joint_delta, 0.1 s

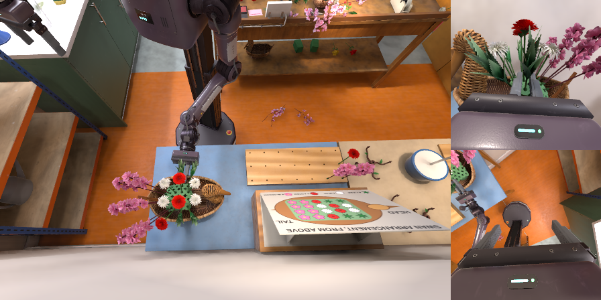R joints -17 146 48 112 -79 54 151, 401 -193 536, 0 0 -100, 0 -100 0, 110. L joints -10 3 -21 79 43 22 17, 541 234 138, 95 32 8, 31 -95 4, 15. Torso joints 921. Base. Camera 659 493 960, -34 -16 -92, -39 92 -2

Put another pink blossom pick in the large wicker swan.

R501499500501500500500500 L479498493517508507496500 B500500500
